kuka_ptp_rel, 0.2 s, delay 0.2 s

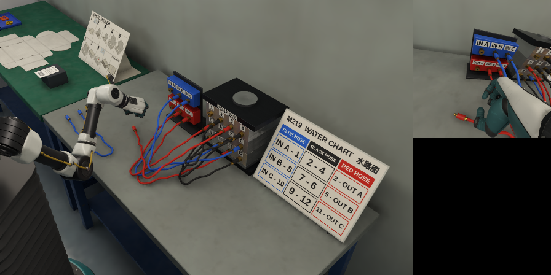R joints 28 13 99 -9 -90 64, 569 -361 978, 33 19 -92, 48 -87 0, 10, tips 17 29 106, 18 65 108, 6 44 74, -10 40 66, -21 39 60. Torso joints 363. Base. Camera -763 -945 2010, 76 15 -64, 20 -98 1

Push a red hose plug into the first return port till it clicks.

PTP_REL {A1 -1.38, A2 -0.70, A3 -2.01, A4 -0.47, A5 3.45, A6 -0.35}
GRIP(10.5)
